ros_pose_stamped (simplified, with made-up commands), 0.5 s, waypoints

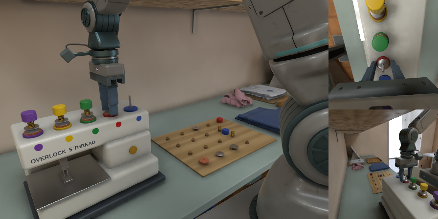R 506 146 225, 0 1 -100, 100 8 0, 40. Base. Camera -44 329 418, 79 -51 -34, -55 -83 -2
pose: {position: {x: 0.5059, y: 0.1456, z: 0.2246}, orientation: {x: -0.677, y: -0.736, z: -0.003, w: 0.002}}
gripper: {position: 0.0398}
base: {forward: 0.0000, left: 0.0000, turn_left: 0.000}

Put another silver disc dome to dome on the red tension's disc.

pose: {position: {x: 0.5060, y: 0.1455, z: 0.2411}, orientation: {x: -0.678, y: -0.735, z: -0.004, w: 0.002}}
